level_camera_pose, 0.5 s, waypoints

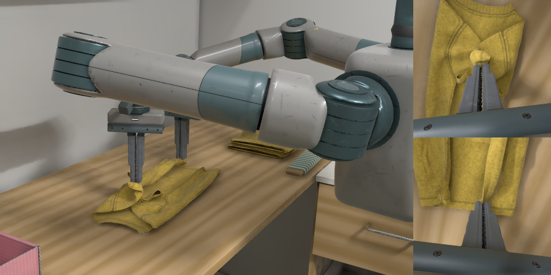R -55 525 1547, 1 100 0, -92 0 39, 2. L -154 489 1261, 0 100 0, -100 0 2, 3. Base. Camera 1372, 1 29 96, 100 -4 0
R486631637501600500408500539002 L462622565500600500400500502003 B500500500

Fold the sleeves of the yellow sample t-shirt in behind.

R490634635501600500408501539005 L468629563500600500401500488000
